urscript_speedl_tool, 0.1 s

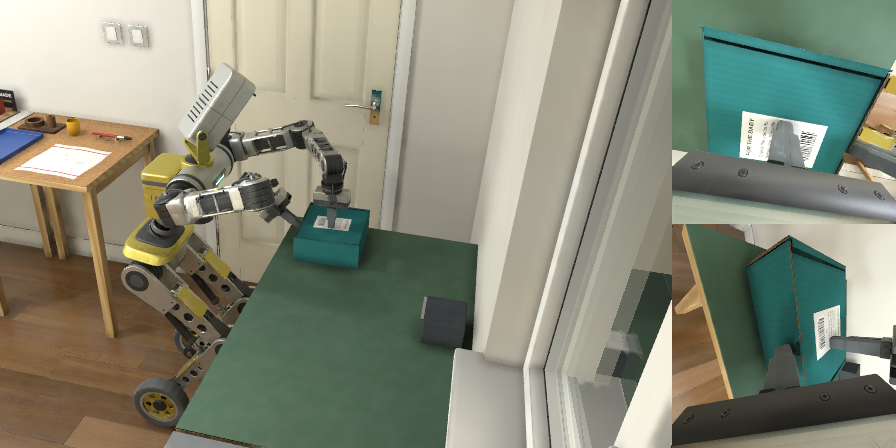R -76 1055 1784, 76 64 -4, 64 -76 -4, 0. L 35 1028 1743, 3 100 0, -98 3 21, 0. Base. Camera 1124, 2 51 86, 100 -5 0

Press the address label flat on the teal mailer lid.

speedl(in_tool([0.000, 0.000, 0.000, 0.00, 0.00, 0.00]), a=5) # right
rq_move(248) # right
speedl(in_tool([0.002, 0.053, 0.000, 0.00, 0.00, 0.00]), a=5) # left
rq_move(255) # left
set_base([0.000, 0.000, 0.00])
